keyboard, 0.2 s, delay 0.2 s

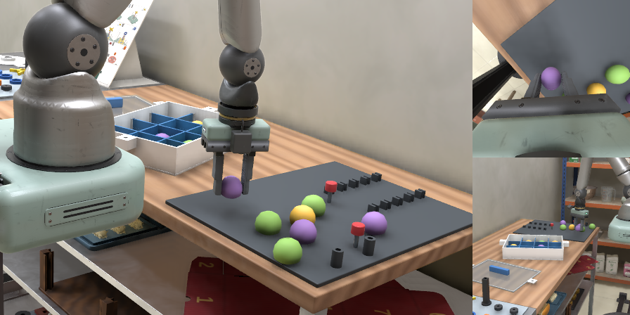R 28 442 1184, 0 100 0, 96 0 27, 39. Base. Camera 499, 3 31 95, 100 -8 0

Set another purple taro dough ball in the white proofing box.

> a2 r20 w39 x1
